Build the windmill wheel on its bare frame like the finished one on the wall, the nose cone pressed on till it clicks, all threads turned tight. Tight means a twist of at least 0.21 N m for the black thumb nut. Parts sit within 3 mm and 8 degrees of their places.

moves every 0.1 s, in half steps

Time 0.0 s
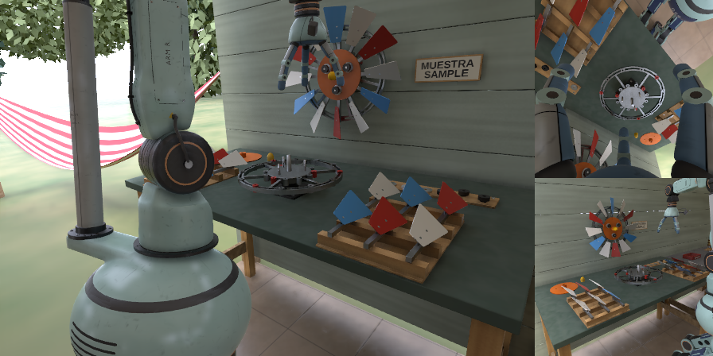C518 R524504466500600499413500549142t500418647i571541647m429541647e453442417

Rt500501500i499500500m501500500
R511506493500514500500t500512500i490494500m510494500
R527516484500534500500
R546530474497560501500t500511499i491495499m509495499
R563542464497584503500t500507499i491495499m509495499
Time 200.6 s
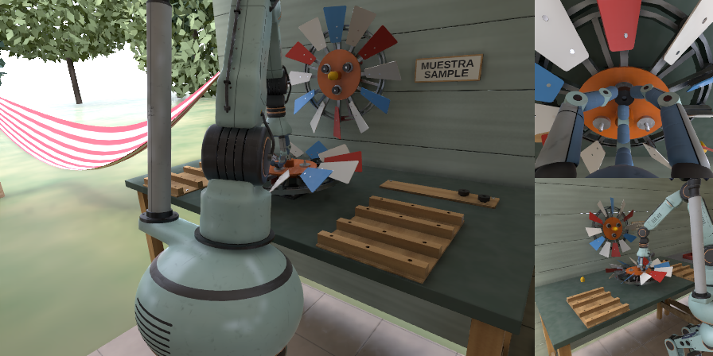C518 R504567510500600500480500598021t500482646i516510646m483509645e496449444

R502500501500618500500
R502500501500620500500
R501500503500618500500
R501500503500618500500
R502500501502618501500
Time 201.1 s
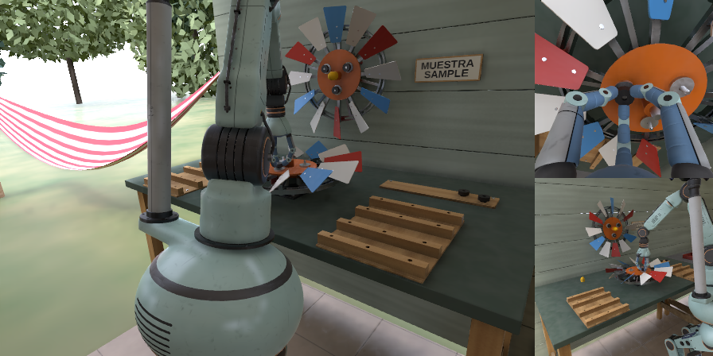C518 R504567510500600500579500561021t500482646i517509646m484509645e496449444

R502500501502618501500
R502500501499620502500
R504500501499618502500m535482472
R504500501498620499500
R502500501498618499500
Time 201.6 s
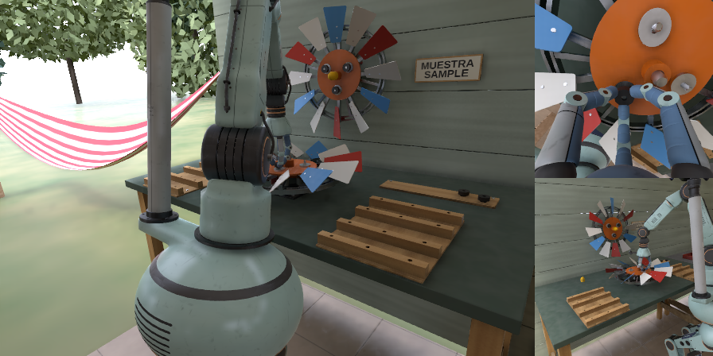C518 R503567510500600500590500455021t500482646i517509646m484509645e496449444

R503500499500620500500t500523487i470483479m528486481
R503500499500620500500t500508496i489493494m511494495
R503500499499610502500t500499500i501500500m499500500
R503500499499570502500t500497500i503501500m498502500
R502500501500526500500t500497500i503502500m497502500
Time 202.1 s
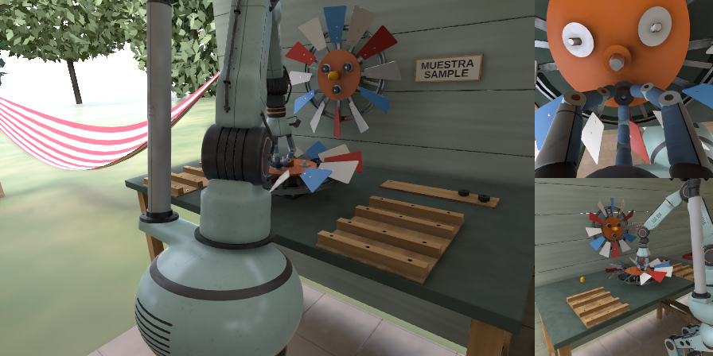C518 R504567510499600500514500401026t500478646i519509646m482510646e496449444

hold
R500500500
R500500500500492500500i501501500
R500494500500450500500t500499500i501502500
R500486500500404500500t500498500i501502500m499501500
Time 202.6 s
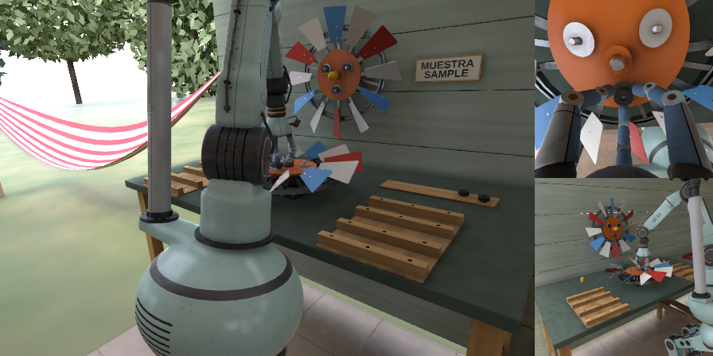C518 R504567510500600500527500404031t500477646i521511646m480512646e496449444

R500488500501384498500
R500496500501382498500
R500500500500382500500
R500502500500382500500
R501500498500380500500m499500500
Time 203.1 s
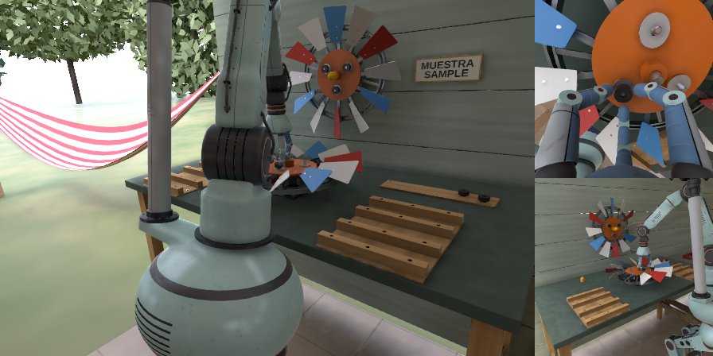C518 R504565510500600500598500481033t500475646i521512646m479513646e495448443

R500500500500380500500m499500501
R500500500501380498500
R500500500501380498500
R500500500500382500500
R500500500500380500500
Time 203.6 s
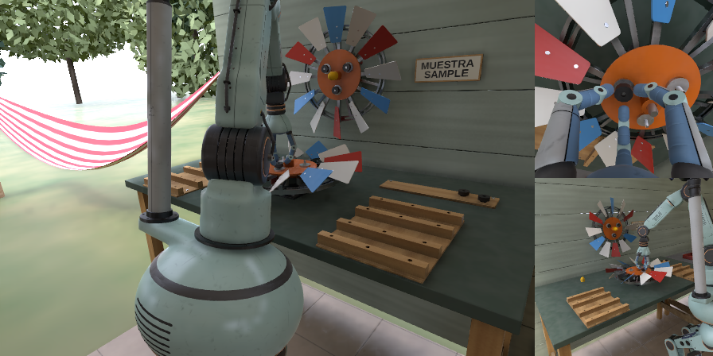C518 R504565510500600500568500573034t500475646i521512646m478513647e495448443

R500500500500382500500
R500500500500382500500
R500500500500380500500
R500500500501380498500
R500500500501380498500
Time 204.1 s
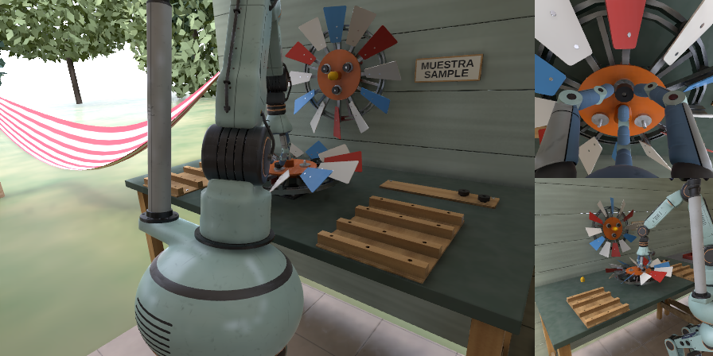C518 R504565510500600500453500589034t500475646i521512646m478512647e495448443

R500500500500382500500
R500500500500382500500
R500500500500380500500
R500500500501378498500
R500500500501380498500
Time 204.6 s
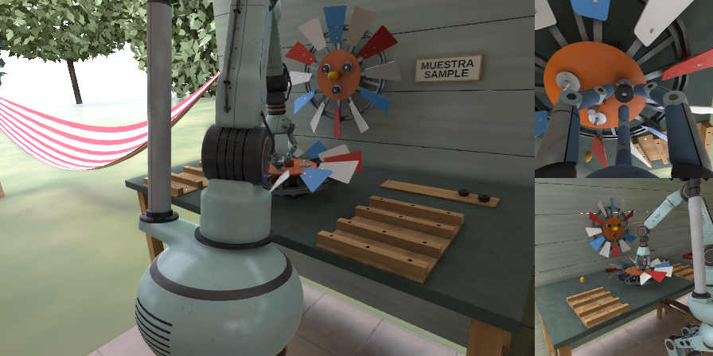C518 R504565510500600500400500496034t500475646i521512646m478512647e495448443

R500500500500382500500
R500502500500382500500t500504501i497498501m505497500
R500508500502380501500
R500512500502388501500t500504500i496498500
R500508500501432498500t500506500i495497500m505497500
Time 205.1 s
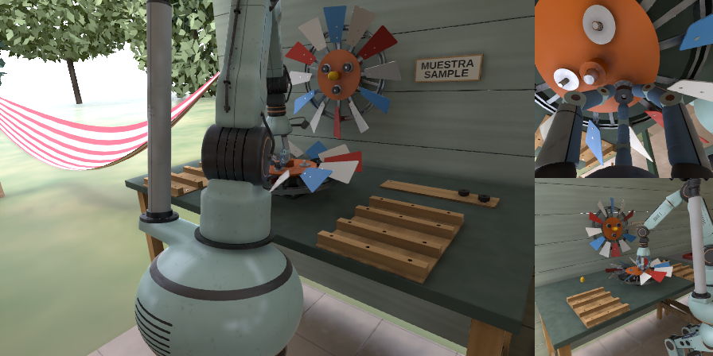C518 R504567510499600500458500409027t500479647i519511647m481509647e496449444

R500504500501476498500t500506500i495497500m502501500
Rt500501499i499499499m504500498
R501502498500508500500t500512493i484490490m519491490
R501502498500550500500t500523486i470482478m533483478
R500502500499596502500t500531479i463478468m540479467
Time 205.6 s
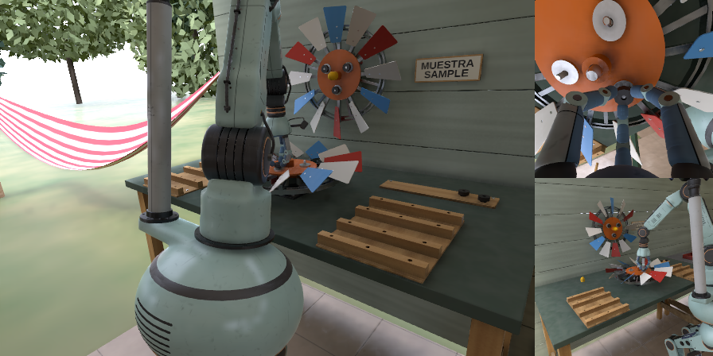C518 R504567510500600500454500411022t500481646i517509646m482508646e496449444

R502500501499618502500t500530480i463480469m538480468
R503500499500622500500t500530481m537481470
R501500498500620500500t500529482i463479469
R501500498499618502500
R501500498499620502500
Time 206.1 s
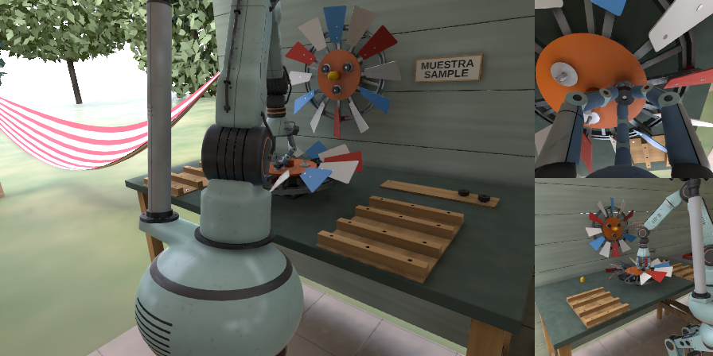C518 R504567510500600501400500502021t500483645i517510646m483508646e496449444

R500500500497620501500
R500500500498620499500
R500500500500620500500
R500500500500618500500
R500500500499620502500
